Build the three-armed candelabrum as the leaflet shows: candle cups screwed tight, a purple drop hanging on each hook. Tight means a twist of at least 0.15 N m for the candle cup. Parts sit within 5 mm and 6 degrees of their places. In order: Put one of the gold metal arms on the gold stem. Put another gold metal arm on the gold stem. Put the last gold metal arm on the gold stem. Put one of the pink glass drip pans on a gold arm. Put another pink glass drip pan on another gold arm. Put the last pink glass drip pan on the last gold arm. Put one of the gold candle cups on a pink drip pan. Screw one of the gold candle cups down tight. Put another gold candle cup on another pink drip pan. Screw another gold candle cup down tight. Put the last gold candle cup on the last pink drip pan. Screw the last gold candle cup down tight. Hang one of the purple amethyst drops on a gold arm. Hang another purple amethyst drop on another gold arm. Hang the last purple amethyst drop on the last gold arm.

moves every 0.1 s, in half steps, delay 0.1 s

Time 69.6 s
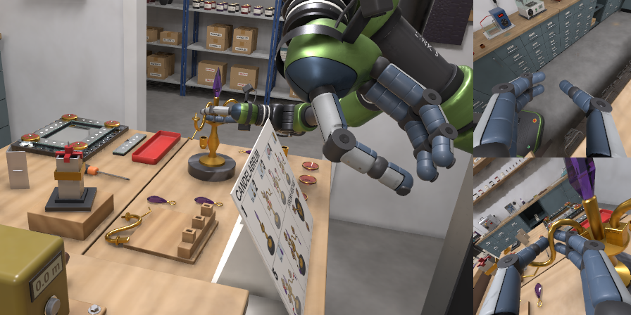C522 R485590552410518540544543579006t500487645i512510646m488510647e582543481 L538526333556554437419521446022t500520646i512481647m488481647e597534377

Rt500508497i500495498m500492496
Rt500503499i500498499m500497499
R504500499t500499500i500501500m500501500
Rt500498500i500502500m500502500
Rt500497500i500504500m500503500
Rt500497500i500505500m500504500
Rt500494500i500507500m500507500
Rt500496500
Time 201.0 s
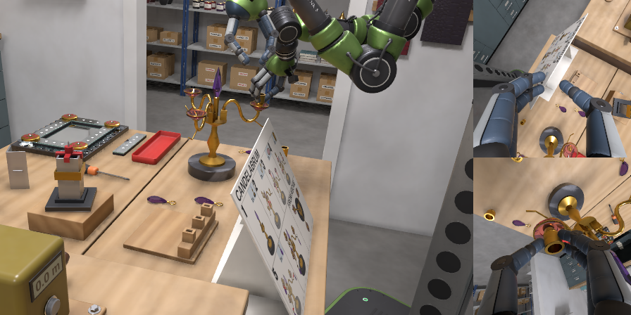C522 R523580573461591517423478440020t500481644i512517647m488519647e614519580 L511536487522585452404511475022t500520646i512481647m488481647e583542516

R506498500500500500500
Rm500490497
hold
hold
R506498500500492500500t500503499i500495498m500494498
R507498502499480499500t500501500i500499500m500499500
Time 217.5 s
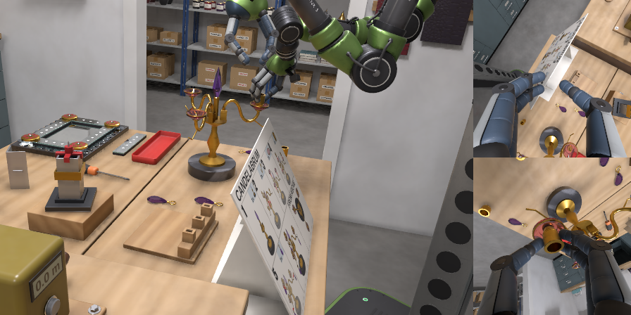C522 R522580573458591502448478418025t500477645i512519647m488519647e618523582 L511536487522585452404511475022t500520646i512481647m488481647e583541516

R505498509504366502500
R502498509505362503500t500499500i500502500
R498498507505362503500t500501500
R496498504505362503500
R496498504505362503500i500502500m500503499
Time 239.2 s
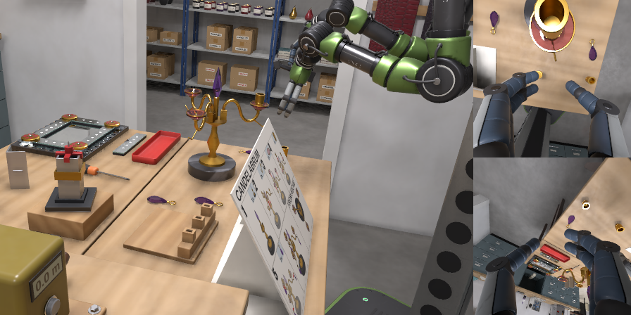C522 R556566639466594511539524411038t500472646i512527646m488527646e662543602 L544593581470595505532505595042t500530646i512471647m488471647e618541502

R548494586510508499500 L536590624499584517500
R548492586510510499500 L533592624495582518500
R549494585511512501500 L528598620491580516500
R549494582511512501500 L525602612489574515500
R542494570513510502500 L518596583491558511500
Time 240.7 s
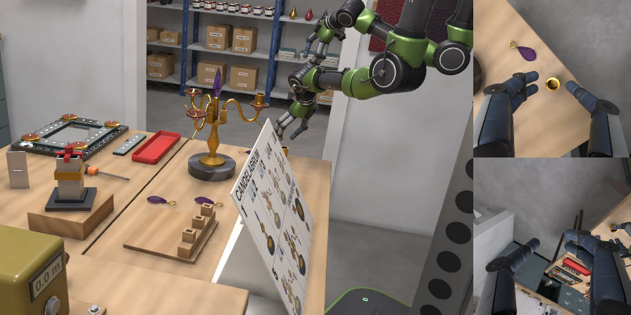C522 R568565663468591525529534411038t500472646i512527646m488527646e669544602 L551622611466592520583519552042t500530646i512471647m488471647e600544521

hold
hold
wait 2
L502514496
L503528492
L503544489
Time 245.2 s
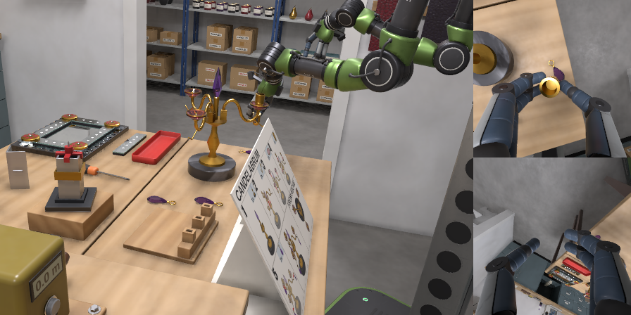C522 R568565663468591525529534411038t500472646i512527646m488527646e669544602 L514599603473595517538494592020t500519646i512482646m488481647e592543524

L376396479495424497500
L380390484485424498500
L383386487476426497500
L382386488469426498500
L385394488465430500500
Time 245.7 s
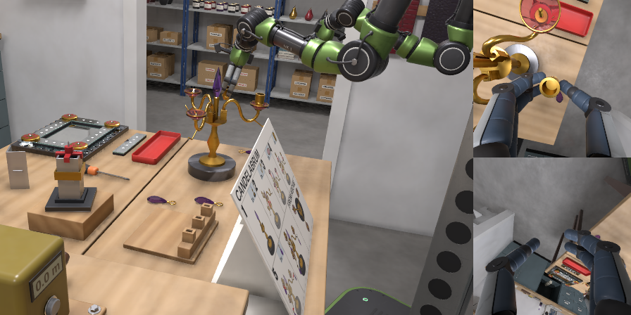C522 R568565663468591525529534411038t500472646i512527646m488527646e669544602 L489577599473596489485507599020t500519646i512482646m488481647e577538535

L397426485469444501500
L417460486476460500500
L450488486
hold
L496498496499498501500
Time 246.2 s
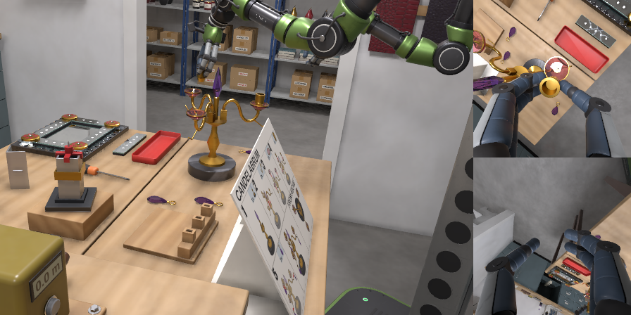C522 R568565663468591525529534411038t500472646i512527646m488527646e669544602 L475570597478593471463520591020t500519646i512482646m488481647e562529546

hold
hold
hold
hold
hold
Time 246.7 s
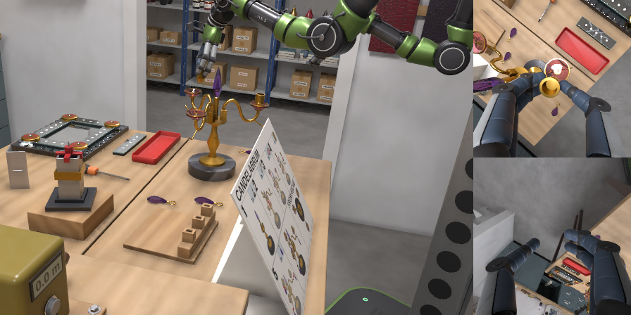C522 R568565663468591525529534411038t500472646i512527646m488527646e669544602 L475570597478593471463520591020t500519646i512482646m488481647e562529546

hold
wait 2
L496504496
L486512494
L478520490503500500500
L474526489
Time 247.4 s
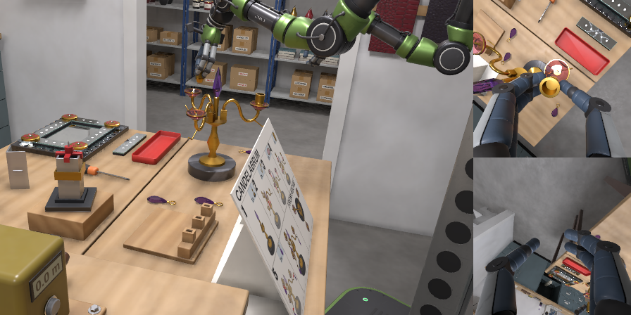C522 R568565663468591525529534411038t500472646i512527646m488527646e669544602 L473572596478593471463520591020t500519646i512482646m488481647e561528546

L481524490t500490496i500504499
L488522492
L497514497
L501510499
L503504500
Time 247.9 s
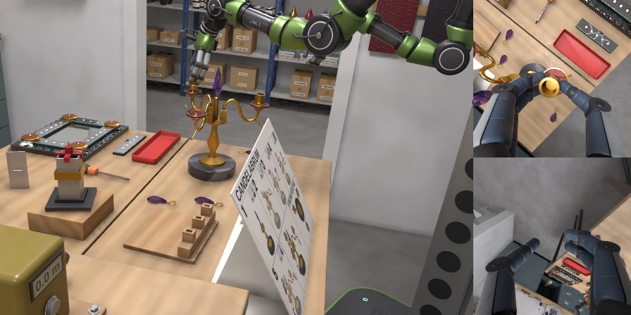C522 R568565663468591525529534411038t500472646i512527646m488527646e669544602 L470577595478593472463519591020t500518645i512481646m488481647e560528545

hold
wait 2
L501498499
L501502499500502500500
L501504499
L501508499
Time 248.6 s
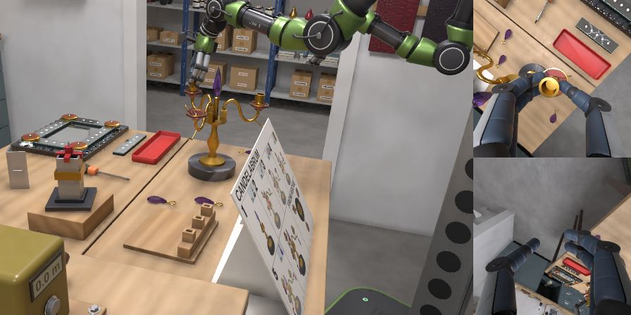C522 R568565663468591525529534411038t500472646i512527646m488527646e669544602 L470578595478593472464519591020t500518645i512481646m488481647e560528545

L501508499
L501510499
L501508499
hold
L504496499
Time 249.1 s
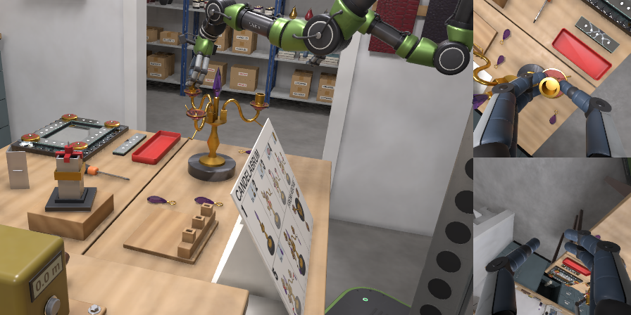C522 R568565663468591525529534411038t500472646i512527646m488527646e669543602 L469580595478593472464519591020t500518645i512482646m488481647e560528545

hold
hold
hold
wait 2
L506498497497522503500
L509498498493548504500
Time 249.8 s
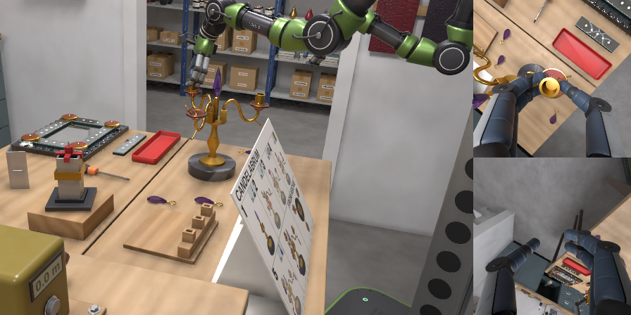C522 R568565663468591525529534411038t500472646i512527646m488527646e669544602 L469579595477593472466519592020t500518645i512482646m488481647e560528545

L510498496494582503500
L510498493497604500500
L508500490501616499500t500491497i500505498m500509497
L505500490503622497500
L505500490503624497500
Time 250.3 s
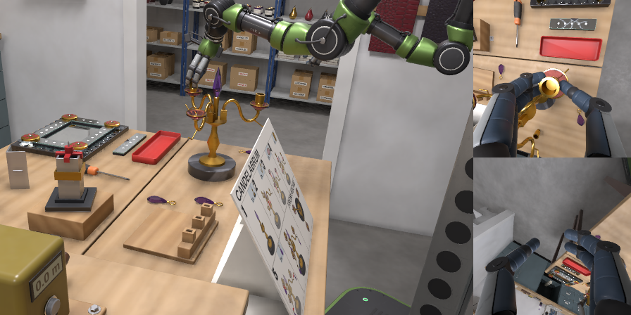C522 R568565663468591525529534411038t500472646i512527646m488527646e669544602 L470579595462592492533521592020t500518645i512482646m488481647e560530540

L505500490502624496500
L503500492502624496500
L502500490502624496500
L500498492502624496500
L500498492502616496500
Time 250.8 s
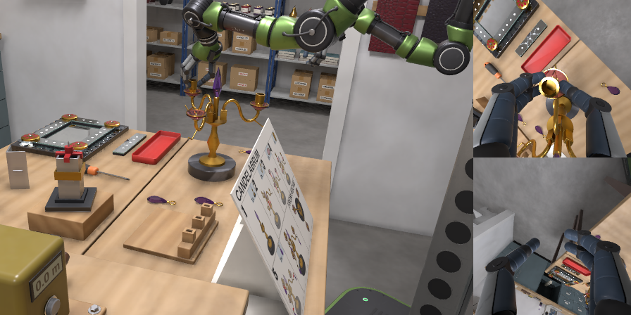C522 R568565663468591525529534411038t500472646i512527646m488527646e669544602 L470580594475593527595519523020t500518645i512481646m488481647e549523540

L503496495502582496500
L504496496502544496500
hold
hold
hold
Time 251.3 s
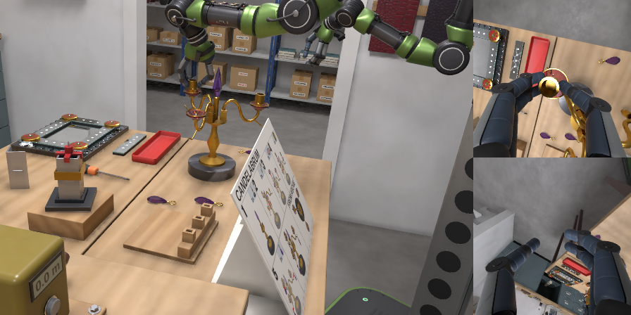C522 R568565663468591525529534411038t500472646i512527646m488527646e669544602 L470579594485593534598517496020t500518645i512481646m488481647e541515542

hold
L504498499499494501500t500495499i500504499m500507498
L504498499499482501500t500499500i500501500m500502500
L504498502499444501500t500501500i500499500m500499500
L505498503498406504500t500502500i500497500m500498500
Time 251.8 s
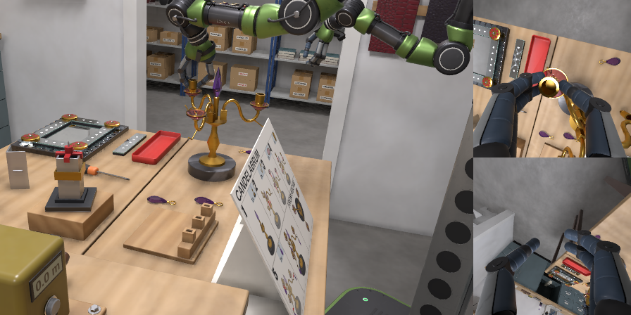C522 R568565663468591525529534411038t500472646i512527646m488527646e669544602 L470579594482593531598517505022t500519645i512480647m488479647e543517541

L507498505498376504500t500504500i500496500m500497500
L508498506498364504500
L507496507500362503500m500498500
L505498509500362503500t500502500i500500499
L502498509501362504500t500502500i500501500
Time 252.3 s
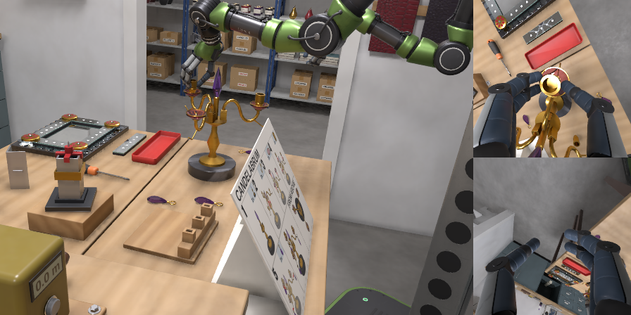C522 R568565663468591525529535411038t500472646i512527646m488527646e669544602 L470579594463593497545521587029t500523645i512477646m488476647e558529539

L500498508500362506500i500501500
L498496507500362506500i500500501
L497496505498364507500
L497496505498364507500i500499500
L496496504498370507500
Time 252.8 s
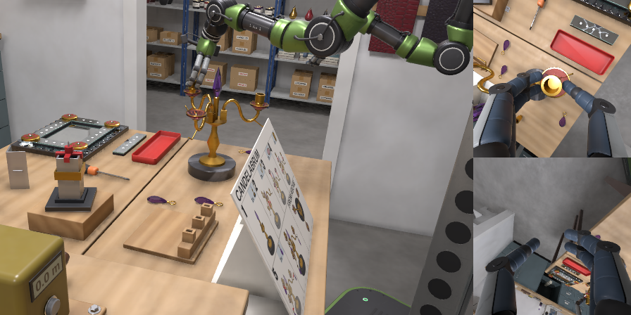C522 R568565663468591525529535411038t500472646i512527646m488527646e669544602 L470580594478592467460523589031t500524645i512477647m488476647e559527547

L496496504500406506500
hold
hold
hold
hold
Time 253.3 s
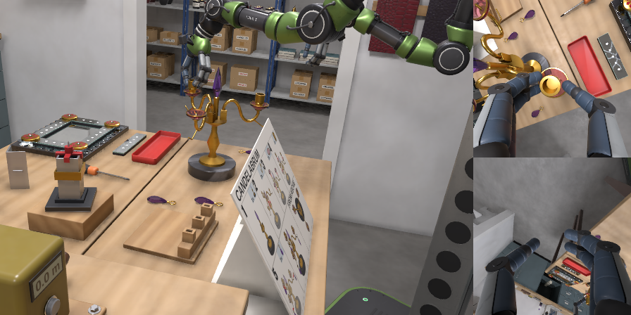C522 R568565663468591525529534411038t500472646i512527646m488527646e669544602 L469579595491592461428521566031t500524645i512476647m488476647e556523552

hold
hold
Lt500496500i500504500m500506499
L501498499500502500500t500495500i500505500
L503498497500508500500t500495500i500505500m500506500
L504498499500520500500t500495500i500505500m500504500
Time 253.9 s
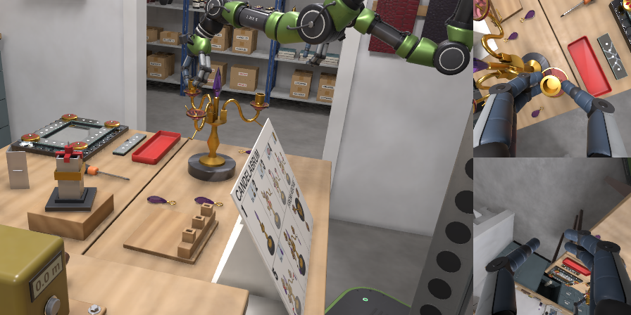C522 R568565663468591525529534411038t500472646i512527646m488527646e669544602 L469579595491591461428521567023t500521646i512480647m488481647e556523552

L507498496500556497500t500498499i500502499m500501499
L509498495500594497500t500494497i500504498m500503498
L509498495503622497500t500491496i500507497m500506497
L507498493503632497500i500506498m500505498
L507498493503636497500t500491497m500505499
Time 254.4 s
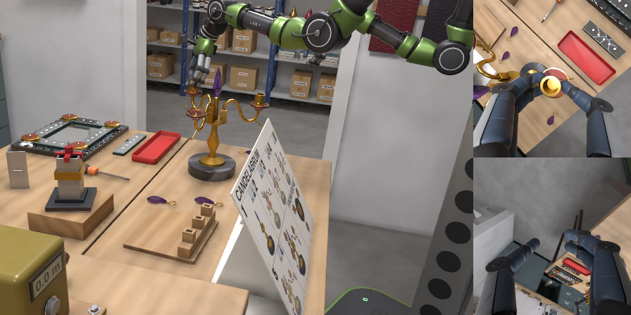C522 R568565663468591525529534411038t500472646i512527646m488527646e669544602 L470579595474592470473522594021t500520645i512481646m488483646e561529544

L506498492503638497500
L505500493504638496500
L505500493504638496500
L502500493503636495500
L500498492502636496500
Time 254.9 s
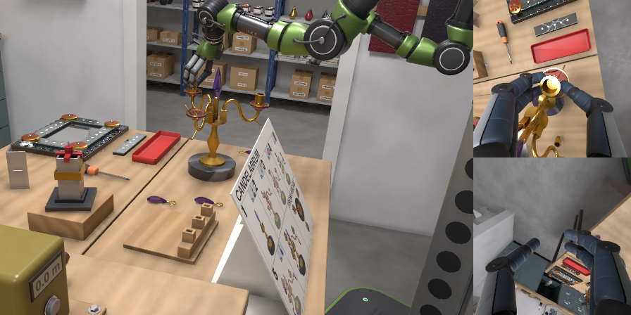C522 R568565663468591525529534411038t500472646i512527646m488527646e669544602 L470580594463593506564521574020t500519645i512481646m488483646e556528539

L500498492502636496500
L502496493502630496500
L503496495502594496500
hold
hold
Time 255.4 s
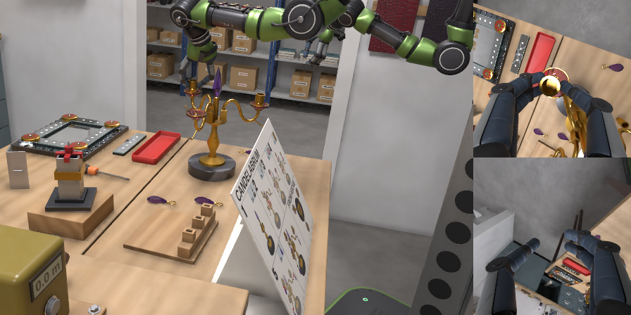C522 R568565663468591525529534411038t500472646i512527646m488527646e669544602 L470580594483593533598518500020t500519645i512481646m488483646e542516542

hold
hold
hold
L503498500500494500500t500495499i500505499m500504499
L503498500500482500500t500499500i500501500m500501500
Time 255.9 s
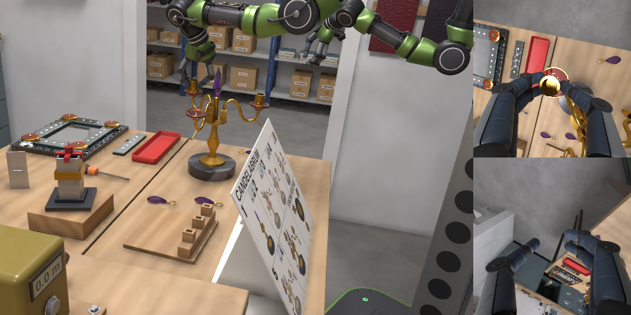C522 R568565663468591525529534411038t500472646i512527646m488527646e669544602 L471579594485593533598518496020t500519645i512481646m488482646e541516542

L504498502499444501500t500501500i500499500m500499500
L505496503499406501500t500502500i500497500m500498500
L507496505498378504500t500503500i500497500m500497500
L507496507500366503500
L505498509500364503500
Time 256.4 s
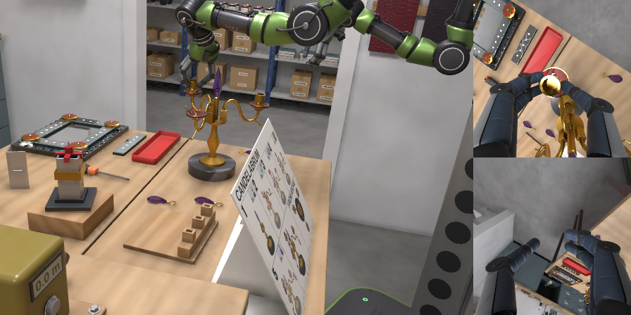C522 R568565662468591525529534411038t500472646i512527646m488527646e669544602 L470579594469593519586519546026t500522645i512478647m488480647e553526539

L504498507500362503500m500498500
L501498507498362504500t500501500m500498500
L501498507500362506500
L498498507500364506500t500501500
L498498504500364506500t500501500
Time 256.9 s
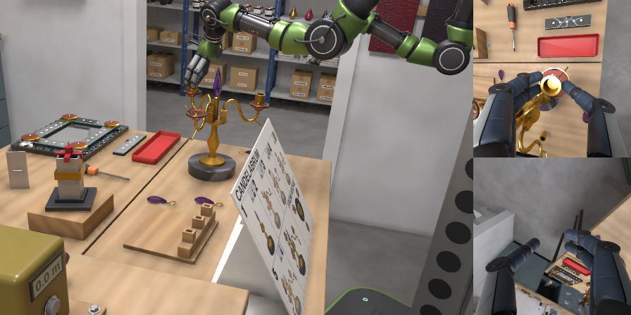C522 R568565663468591525529534411038t500472646i512527646m488527646e669544602 L470580595467593482508522597029t500523645i512477647m488477647e561530542

L496496504497364505500i500499500
L496496504497370505500
L496496504497406505500
hold
L501496499500482503500
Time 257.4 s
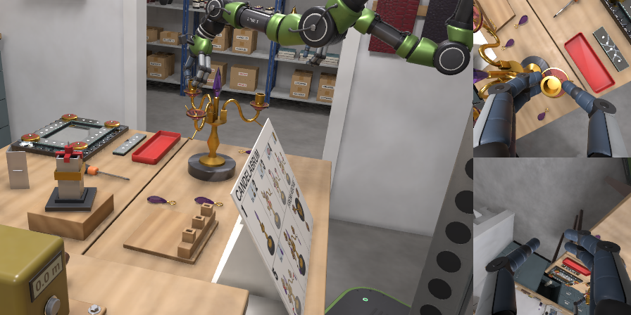C522 R568565663468591525529534411038t500472646i512527646m488527646e669544602 L469580595491591461430522568031t500524645i512476647m488477647e556522552

hold
hold
L503498497
hold
hold
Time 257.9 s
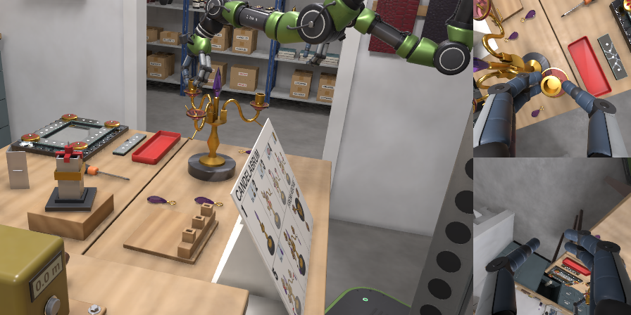C522 R568565663468591525529534411038t500472646i512527646m488527646e669544602 L470579595491591460427521565031t500524645i512476647m488477647e556522552

L501500499
hold
hold
L503498497
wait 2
L501498499500502500500t500496500i500505500m500505500
L501498499500504500500
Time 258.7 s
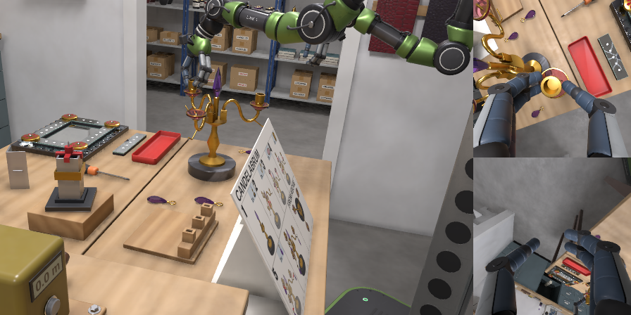C522 R568565663468591525529534411038t500472646i512527646m488527646e669544602 L470580595491591460427522565030t500524645i512477647m488477647e556522552

L503498497500508500500t500496500i500505500m500505500
L504498499500520500500t500501500i500502500m500501500
L506498497501556499500t500497499i500502499m500502499
L507498496500594497500t500494498i500504498m500504498
L509498495503622497500t500490497i500506498m500507498
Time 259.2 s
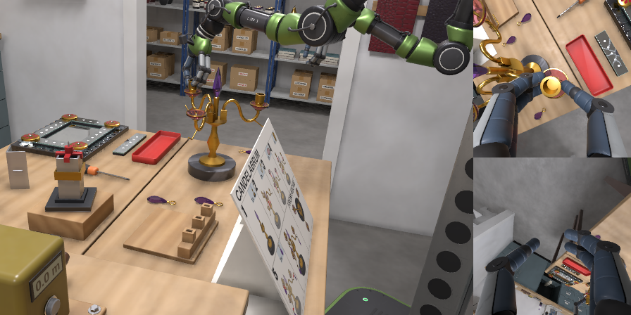C522 R568565663468591525529534411038t500472646i512527646m488527646e669544602 L470580595482592464448522582022t500521645i512482646m488482646e559526548

L509498495503632497500t500491497m500506498
L507500493503636497500
L506500492503636497500
L506500492503636495500
L505500490503636495500
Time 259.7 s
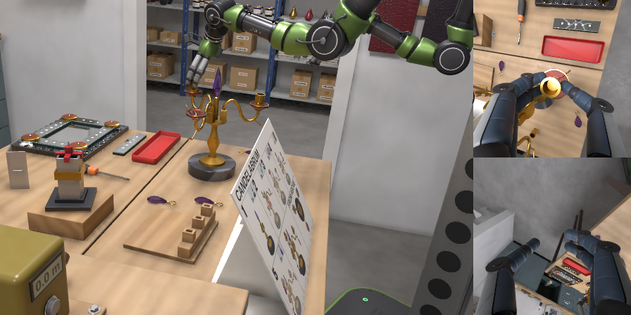C522 R568565663468591525529534411038t500472646i512527646m488527646e669544602 L470579595462592491529522593021t500520645i512483646m488483646e560530540

L505500490503638495500i500505498
L502500490502638496500
L502500490502638496500
L502498490500630494500
L503496492500592494500
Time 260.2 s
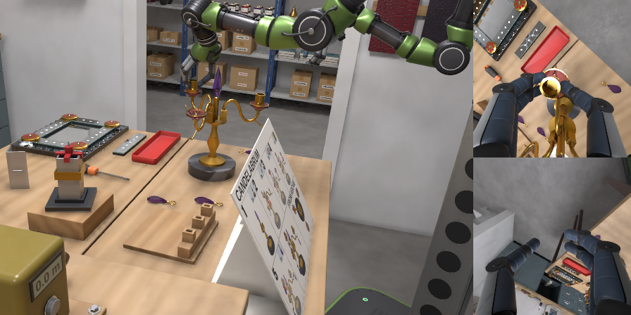C522 R568565663468591525529534411038t500472646i512527646m488527646e669544602 L470580594476593529597519517020t500520644i512482646m488482646e546520540

L506496495500550494500
hold
hold
hold
Li500507498m500508498
